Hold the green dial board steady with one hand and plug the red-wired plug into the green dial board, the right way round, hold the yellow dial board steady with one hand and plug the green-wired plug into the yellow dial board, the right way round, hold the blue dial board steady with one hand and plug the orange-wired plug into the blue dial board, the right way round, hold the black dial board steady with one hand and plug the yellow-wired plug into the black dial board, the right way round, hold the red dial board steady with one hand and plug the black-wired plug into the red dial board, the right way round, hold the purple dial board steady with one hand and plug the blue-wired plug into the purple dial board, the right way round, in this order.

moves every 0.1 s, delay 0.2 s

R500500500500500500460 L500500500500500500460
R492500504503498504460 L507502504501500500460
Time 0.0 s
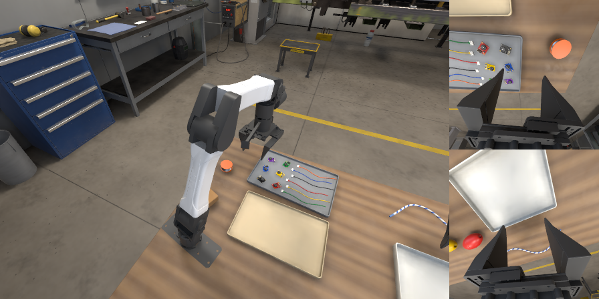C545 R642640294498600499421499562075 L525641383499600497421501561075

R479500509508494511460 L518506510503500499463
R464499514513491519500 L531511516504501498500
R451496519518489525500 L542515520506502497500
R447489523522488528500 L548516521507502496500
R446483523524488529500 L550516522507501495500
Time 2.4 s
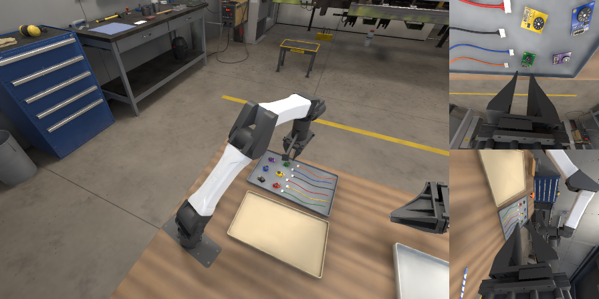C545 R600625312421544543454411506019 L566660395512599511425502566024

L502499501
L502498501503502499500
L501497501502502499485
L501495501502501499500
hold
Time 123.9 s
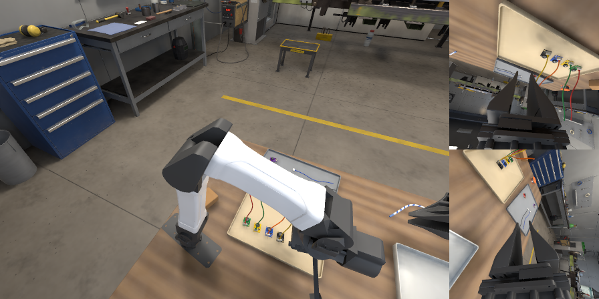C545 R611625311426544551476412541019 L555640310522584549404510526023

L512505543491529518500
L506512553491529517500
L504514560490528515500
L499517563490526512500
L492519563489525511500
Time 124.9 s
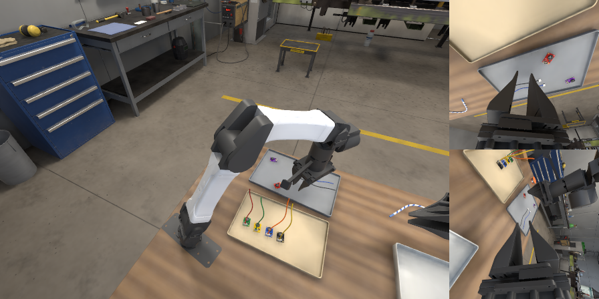C545 R611625311426544551476412541019 L557649356503600507454495588023

L495527514495505500500
L495521505
L497514500498501501500
hold
L499508500
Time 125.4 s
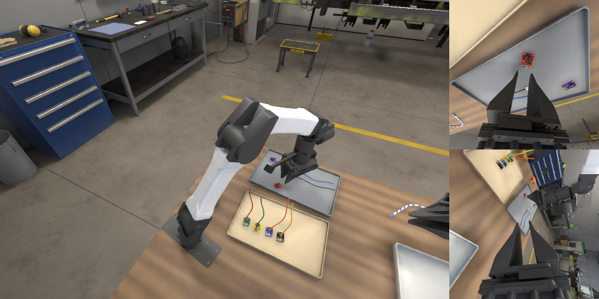C545 R611625311426544551476412541019 L553658367501600498466502594023

hold
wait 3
L500510498
L500514497
L500516497
L501515497
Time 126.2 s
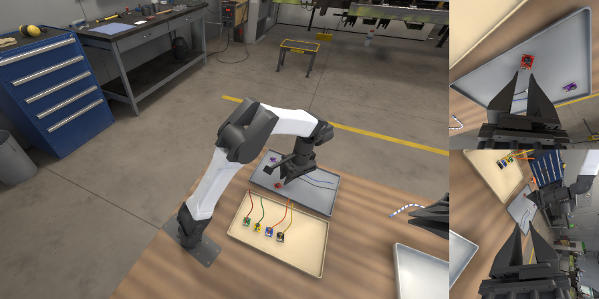C545 R611625311426544551476412541019 L553660367502600497463503593023

L501513497
L500512497498501500500
hold
L500509496
hold
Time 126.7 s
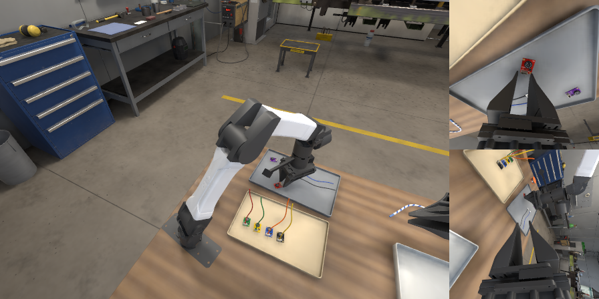C545 R611625311426544551476412541019 L553663367502600498467503594023

L500507497499500501486
hold
hold
L500506497499500500497
L500506497499500501497
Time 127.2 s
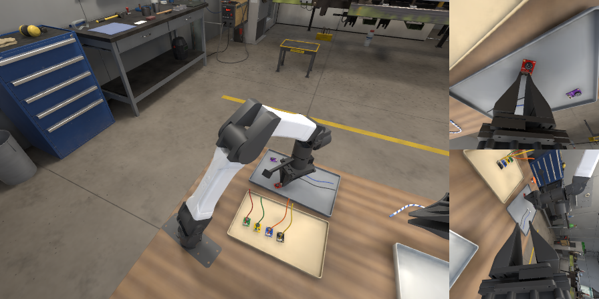C545 R611625311426544551476412541019 L553664367502600498467503594012

L500506497499501501504
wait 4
L503484498499501499500
R501498500502499498500 L506464496500505497500
R496501501501497498500 L513454490501518494500
R492504501500495499500 L519455483502533490500
R488505502501494499500 L525464476502544488500
R487506501501493499500 L527475472502548487500
R488506501501493499500 L528480467502550488500
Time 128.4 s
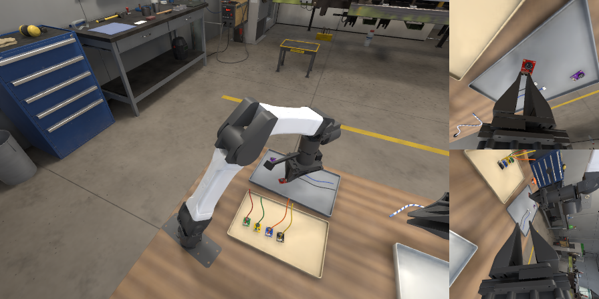C545 R609626311425544549474412539019 L557651362507600497497504600012

R489506500501493499500 L528482464502550487500
R488506500502493499500 L527483462503550487500
R488505500502492499500 L527483461504550486500
R488506500502493499500 L528482456504550485500
R488506499501493499500 L529480452505550485500
